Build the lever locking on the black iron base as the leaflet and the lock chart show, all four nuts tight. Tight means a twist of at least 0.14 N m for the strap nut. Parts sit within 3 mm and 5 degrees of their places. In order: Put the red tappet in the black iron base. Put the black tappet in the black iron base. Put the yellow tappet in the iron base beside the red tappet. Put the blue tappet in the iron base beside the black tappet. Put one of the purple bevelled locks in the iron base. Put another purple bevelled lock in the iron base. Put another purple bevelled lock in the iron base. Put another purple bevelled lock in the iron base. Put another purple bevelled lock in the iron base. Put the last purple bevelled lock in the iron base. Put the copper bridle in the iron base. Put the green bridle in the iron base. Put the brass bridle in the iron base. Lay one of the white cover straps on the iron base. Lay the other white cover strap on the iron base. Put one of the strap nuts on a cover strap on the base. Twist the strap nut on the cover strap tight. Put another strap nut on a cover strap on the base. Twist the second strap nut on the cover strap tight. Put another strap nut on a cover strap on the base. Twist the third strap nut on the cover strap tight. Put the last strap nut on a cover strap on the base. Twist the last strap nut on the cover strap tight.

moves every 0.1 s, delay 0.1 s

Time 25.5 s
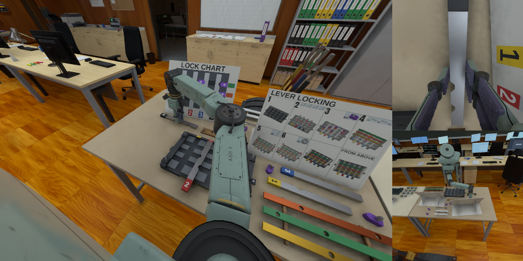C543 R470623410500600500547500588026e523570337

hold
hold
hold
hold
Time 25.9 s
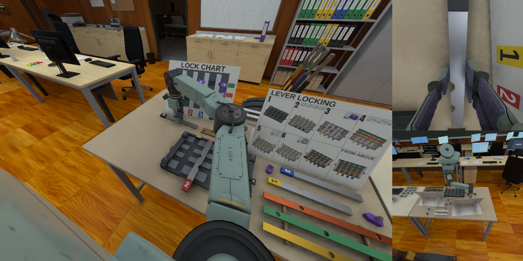C543 R470623410500600500547500588025e523570337

R500490500
R500477500
R501456498500497500500
R505443492501494500500
R515451476501487500500
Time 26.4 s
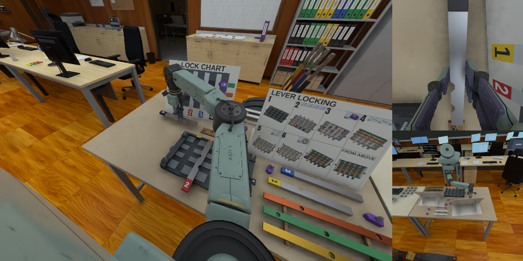C543 R470615410500600500545500589025e522565337

R527470459500481500500
R535486449499476500500e562500477
R538493445499473500500e562502472
R538497443499471500500e559492464
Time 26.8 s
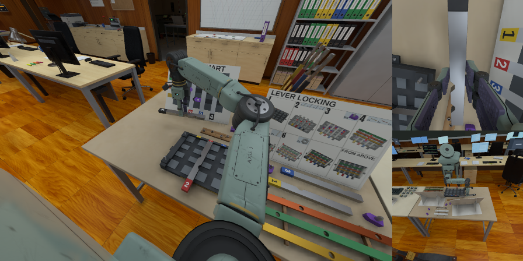C543 R480601395500600501521499598025e540559330

R537498443498470500500e553491461
R538498442498469500500e550500460
R537498444499468500500e546498456
R537498444499468500500e542493451
